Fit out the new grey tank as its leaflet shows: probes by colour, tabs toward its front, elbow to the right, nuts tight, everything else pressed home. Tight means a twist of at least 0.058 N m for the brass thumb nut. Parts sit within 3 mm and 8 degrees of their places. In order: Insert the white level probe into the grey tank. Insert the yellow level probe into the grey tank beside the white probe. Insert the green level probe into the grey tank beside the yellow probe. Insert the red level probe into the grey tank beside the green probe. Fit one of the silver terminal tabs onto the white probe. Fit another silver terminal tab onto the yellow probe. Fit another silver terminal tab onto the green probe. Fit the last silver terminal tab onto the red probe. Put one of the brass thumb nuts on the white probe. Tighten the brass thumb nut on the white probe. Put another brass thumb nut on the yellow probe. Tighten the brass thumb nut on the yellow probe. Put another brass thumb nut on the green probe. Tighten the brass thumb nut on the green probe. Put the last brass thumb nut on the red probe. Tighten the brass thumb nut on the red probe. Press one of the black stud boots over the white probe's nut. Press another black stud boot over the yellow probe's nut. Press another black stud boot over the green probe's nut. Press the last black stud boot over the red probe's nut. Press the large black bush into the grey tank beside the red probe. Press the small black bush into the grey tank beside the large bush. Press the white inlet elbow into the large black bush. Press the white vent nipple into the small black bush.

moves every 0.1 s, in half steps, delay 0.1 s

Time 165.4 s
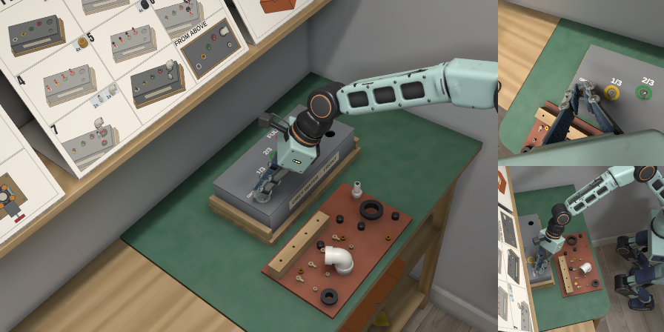C545 R482736466447585503506501600011e591646424

R500502500499570498500
R500502500499576498500
R502502499500578500500
R503502501498582501500
R501502502498588501500
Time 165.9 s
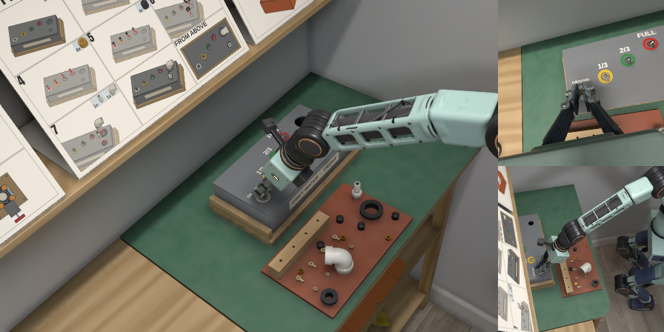C545 R482737466461585535567500574011e581642402

R500502500499590498500
R500500500502584499500
R500500500502570499500
R500500500501550502500
R500500500501524502510
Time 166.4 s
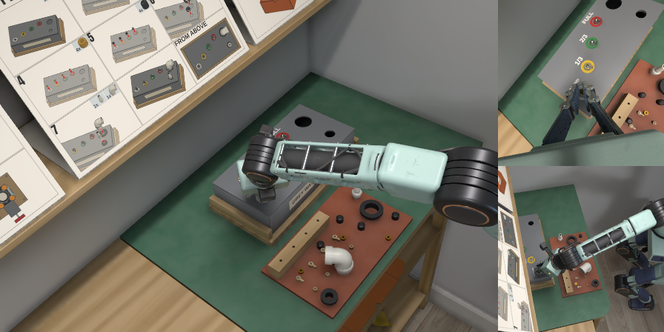C545 R482737466496585552600499509011e561655387

R500500500501494502506
R500500500500468500500
R500500500500444500500
R500502500498424501500
R502502499498412501500
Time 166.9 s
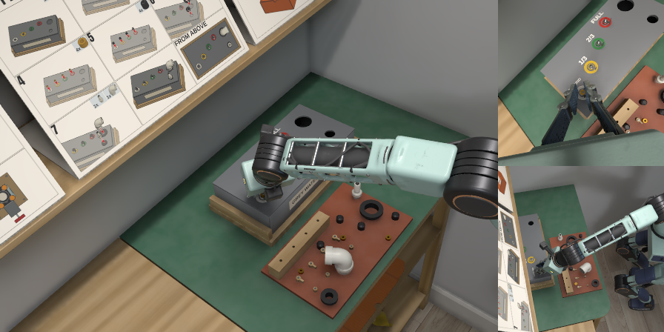C545 R482737465483585549594499533017e564652387

R500500500498410501500
R499498498498416501500
R500498500499420503500
R500498500499422503500
R499498503498422501500
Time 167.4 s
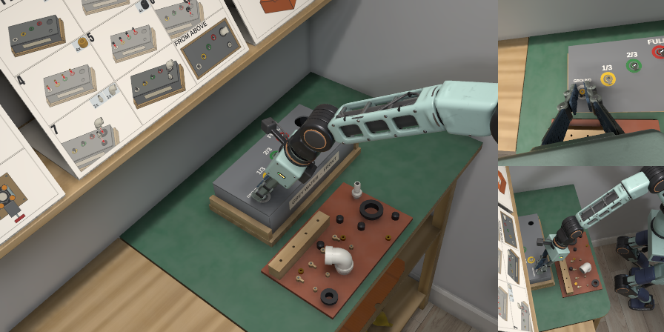C545 R482737465452585522543500590017e584642407

R498498501498432501500
R499498503498454501500
R500498500498480501483
R500500500498506501500
R500502500498534501500
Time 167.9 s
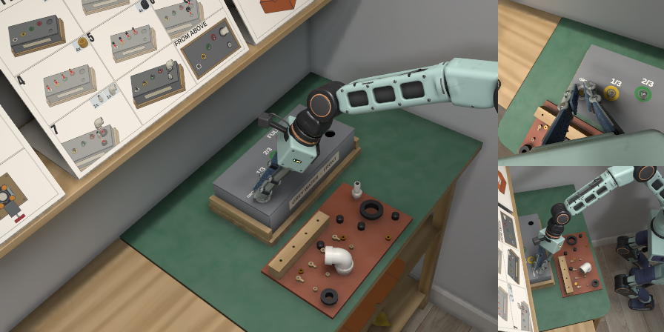C545 R482736466447585501502500600012e591647425

R500502500500558500500
R500502500499572498500
R500502500499578498500
R500502500500578500500
R502504499500584500500
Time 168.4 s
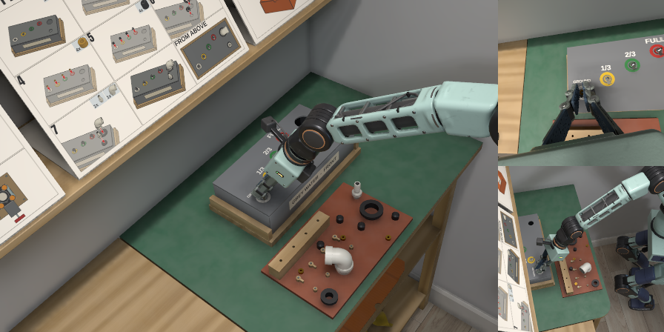C545 R482737466457585530557500582010e583642407

R501502502500592500500
R500502500500588500500
R500502500500582500500
R500500500500566500500
R500500500500544500510
